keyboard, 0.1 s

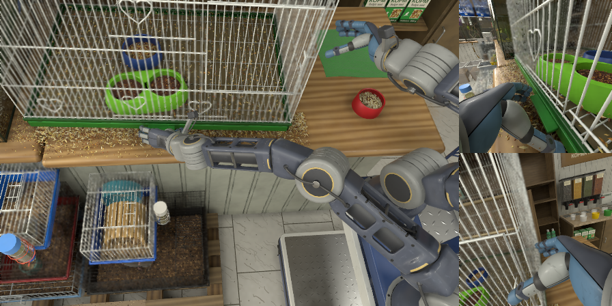R 272 531 601, -81 49 32, 38 1 93, 81, tips 13 -10 103, 18 89 104, 3 90 105, -11 90 102. L -134 906 592, -2 69 72, 100 0 2, 81, tips 13 16 100, 17 -99 98, 4 -99 101, -11 -95 100. Camera 933, 7 87 50, 100 -8 0

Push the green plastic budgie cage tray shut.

L> r3 s6
